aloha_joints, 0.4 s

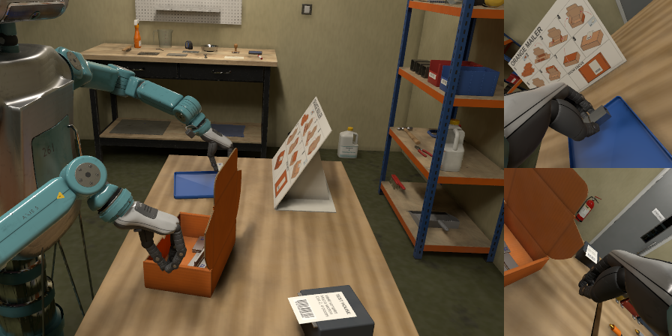R joints 19 55 -19 138 31 -80 45, 439 -268 161, 14 1 -99, 99 6 14, 0, tips 14 42 124, 22 52 125, 4 51 125. L joints 37 73 -48 109 39 -56 58, 486 415 79, 1 0 -100, -97 -24 -1, 14, tips 15 -32 124, 23 -60 126, 4 -62 125. Torso joints 317. Base. Camera 596 -995 657, 0 93 -38, 100 2 4
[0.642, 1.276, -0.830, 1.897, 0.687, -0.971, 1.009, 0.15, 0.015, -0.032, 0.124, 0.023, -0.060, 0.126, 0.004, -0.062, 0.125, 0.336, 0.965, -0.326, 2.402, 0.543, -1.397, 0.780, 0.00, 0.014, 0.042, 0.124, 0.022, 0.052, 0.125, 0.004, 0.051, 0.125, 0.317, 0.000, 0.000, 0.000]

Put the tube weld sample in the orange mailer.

[0.717, 1.116, -0.892, 2.109, 0.573, -1.207, 1.063, 0.00, 0.018, -0.061, 0.112, 0.020, -0.041, 0.118, 0.005, -0.052, 0.121, 0.333, 0.964, -0.327, 2.400, 0.541, -1.393, 0.779, 0.00, 0.015, 0.045, 0.122, 0.021, 0.049, 0.124, 0.004, 0.051, 0.124, 0.318, 0.000, 0.000, 0.000]
